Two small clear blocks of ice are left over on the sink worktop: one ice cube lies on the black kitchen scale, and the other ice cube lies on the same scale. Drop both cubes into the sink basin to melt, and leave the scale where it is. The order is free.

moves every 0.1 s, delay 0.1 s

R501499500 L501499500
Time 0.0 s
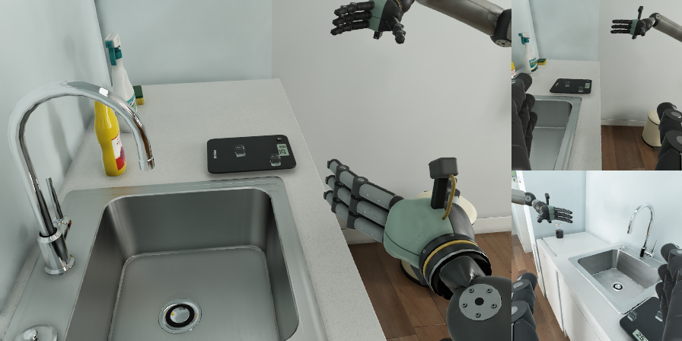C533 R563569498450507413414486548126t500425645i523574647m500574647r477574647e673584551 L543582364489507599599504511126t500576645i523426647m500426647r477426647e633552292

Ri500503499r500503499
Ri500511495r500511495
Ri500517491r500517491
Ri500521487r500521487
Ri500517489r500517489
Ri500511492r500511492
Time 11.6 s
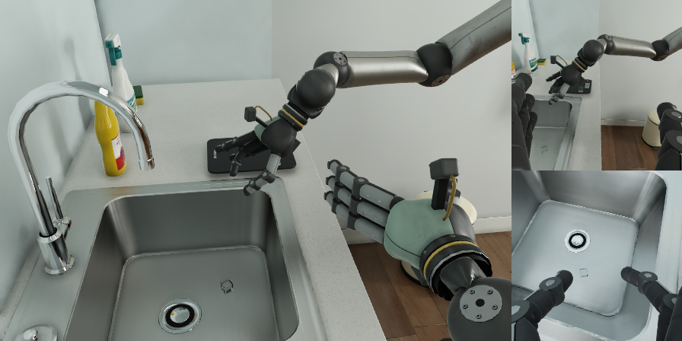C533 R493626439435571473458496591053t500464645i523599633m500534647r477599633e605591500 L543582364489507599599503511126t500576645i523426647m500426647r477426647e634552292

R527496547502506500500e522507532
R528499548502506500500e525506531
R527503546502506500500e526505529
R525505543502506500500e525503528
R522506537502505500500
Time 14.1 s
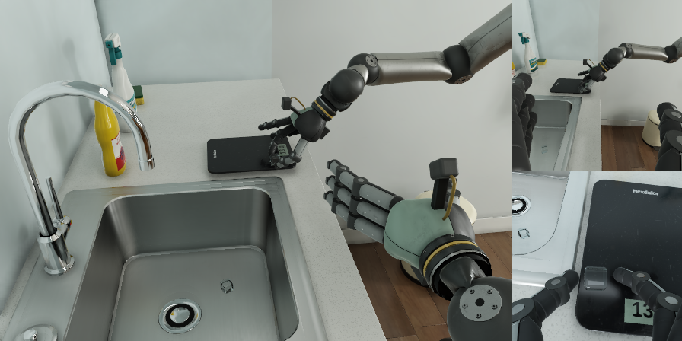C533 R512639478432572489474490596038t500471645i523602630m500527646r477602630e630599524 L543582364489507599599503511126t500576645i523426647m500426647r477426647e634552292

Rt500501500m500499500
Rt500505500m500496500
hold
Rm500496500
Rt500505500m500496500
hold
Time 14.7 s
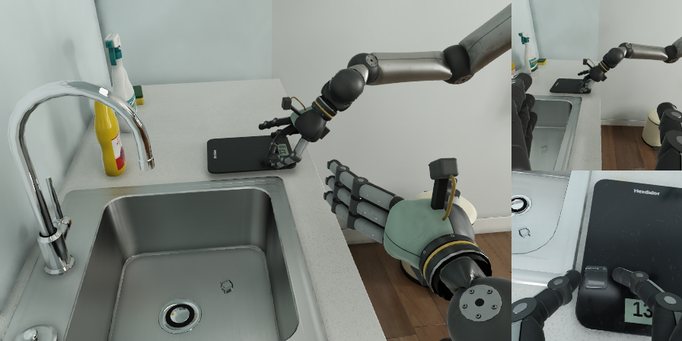C533 R512639478432572489474490596032t500475645i523603629m500524646r477603629e630599524 L543582364489507599599503511126t500576645i523426647m500426647r477426647e634552292

Rt500504500m500496500
Rt500504500m500496500
Rt500504500
Rt500504500m500496500
Rt500502499i500499501m500496499r500499501
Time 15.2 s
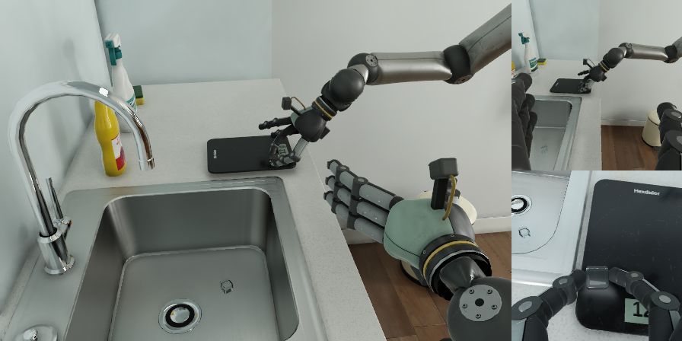C533 R512639478432572489474490596022t500480645i523603629m500520646r477603629e630599524 L543582364489507599599503511126t500576645i523426647m500426647r477426647e634552292

Rt500505498i500496504m500490497r500496504
Rt500509496i500494505m500484494r500494505
Ri500494505r500494505
R500498500t500510496i500494505m500485494r500494505
R500492499t500510497i500494505r500494505
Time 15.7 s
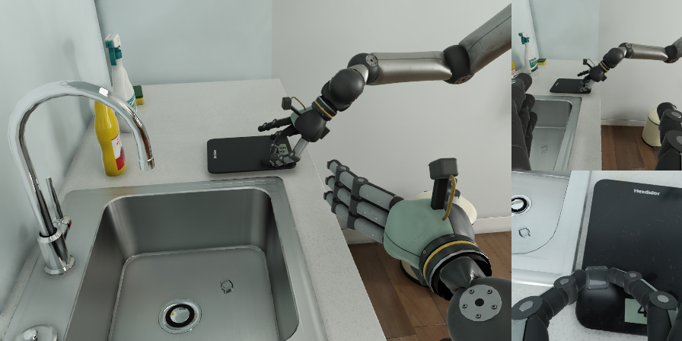C533 R512639478432572489474490596019t500481644i523597634m500518646r477597634e630599524 L543582364489507599599503511126t500576645i523426647m500426647r477426647e634552292

R500484498i500493505r500493505
R499476497
R498473496e488495495
R498475496i500495503r500495503
R499481497500501500500
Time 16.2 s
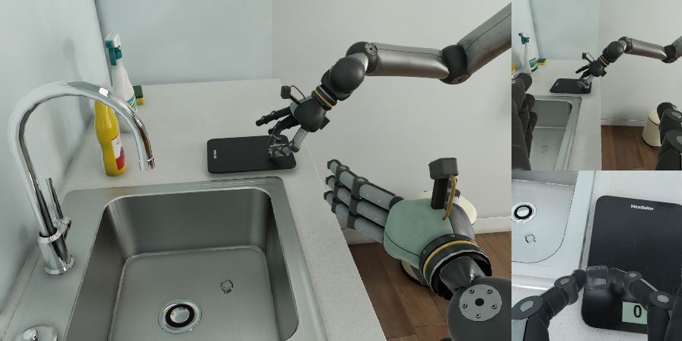C533 R511630477432572489474490596019t500481644i523589639m500518646r477589639e627598522 L543582364489507599599503511126t500576645i523426647m500426647r477426647e634552292

R500489499i500495503r500495503
R501496500500500500500
hold
Ri500498501r500498501
R501499499
R498498489
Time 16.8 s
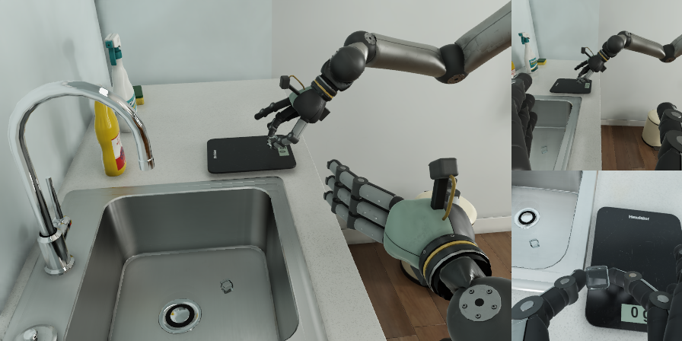C533 R510625476432572489475490596019t500481644i523584643m500518646r477584643e625597521 L543582364489507599599503511126t500576645i523426647m500426647r477426647e634552292

R495497477499499500500i500498501r500498501
R493496465498498500500
R492496456498498500500e481499476
R491495451498498500500e480497474
R491495448498497500500e480497472
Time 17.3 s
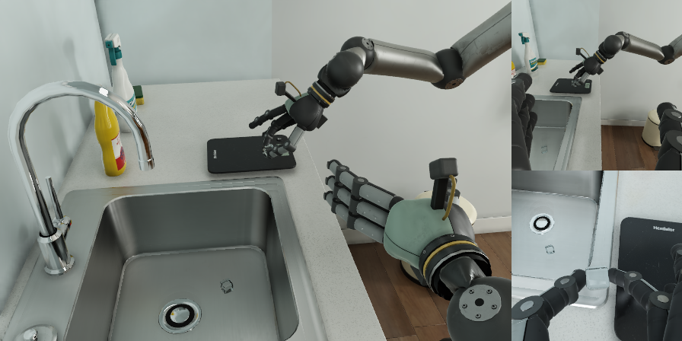C533 R507624461432572487473492596019t500481644i523582644m500518646r477582644e619598513 L543582364489507599599503511126t500576645i523426647m500426647r477426647e634552292

R492497449497497500500e481496471
R491500448497498500500e482495471
R490504450498498501500e482492471
R490509450498498501500e483491471
R489515453497498500500e484490470
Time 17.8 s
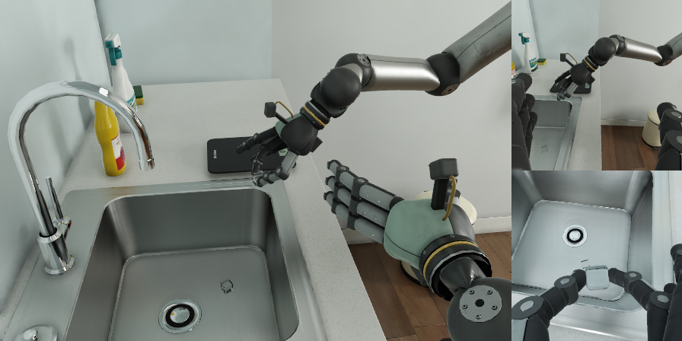C533 R500625430433571480468496595019t500481644i523582644m500518646r477582644e607595494 L543582364489507599599503511126t500576645i523426647m500426647r477426647e634552292

R489520458497497500500
R489525467
R489527476498499500500
R491526486
R494523492
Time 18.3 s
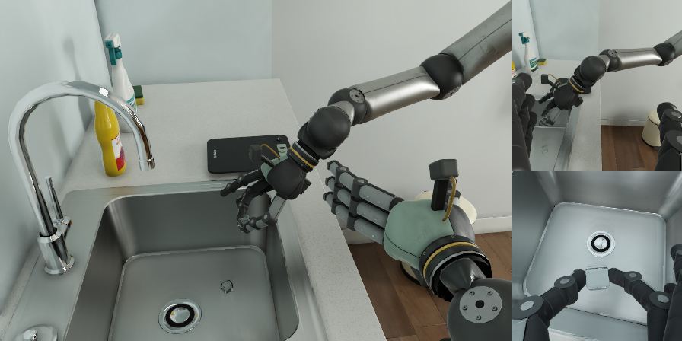C533 R493636412434571476465500594019t500481644i523582644m500518646r477582644e603591482 L543582364489507599599503511126t500576645i523426647m500426647r477426647e634552292

R496519496
R497513498
R499507500
hold
hold
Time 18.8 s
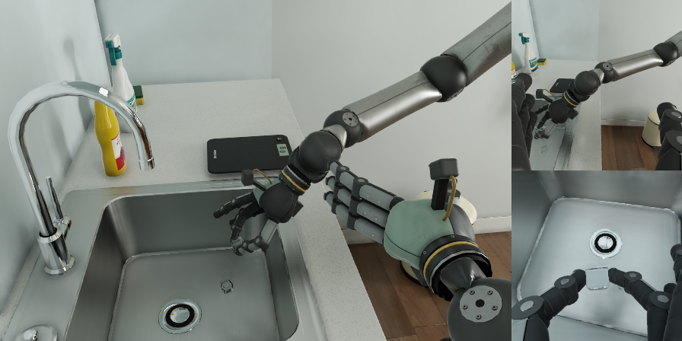C533 R490645409434571475465500594019t500481644i523582644m500518646r477582644e601590476 L543582364489507599599503511126t500576645i523426647m500426647r477426647e634552292

hold
hold
hold
R501499502
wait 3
R502498502t500505498m500492497
R503497502t500499500m500499500
R503496502m500501500
R504496502t500499500
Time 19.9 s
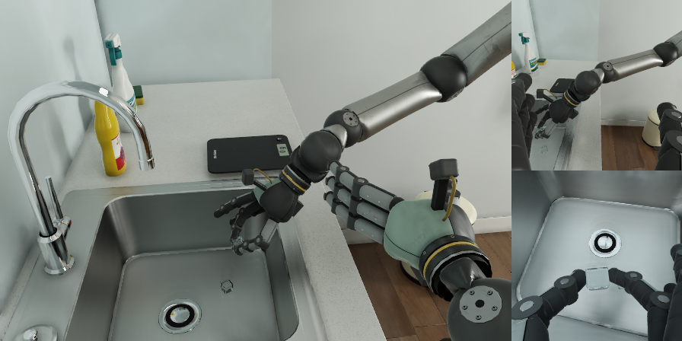C533 R491645410434571475465500594020t500481645i523582644m500519646r477582644e602590477 L543582364489507599599503511126t500576645i523426647m500426647r477426647e634552292

R507492504m500501500e499500507
R512486506t500499500
R520479509t500494500i500504498m500505500r500504498
R529475512t500491500i500512493m500509500r500512493
R534473515t500488500i500516490m500511500r500516490
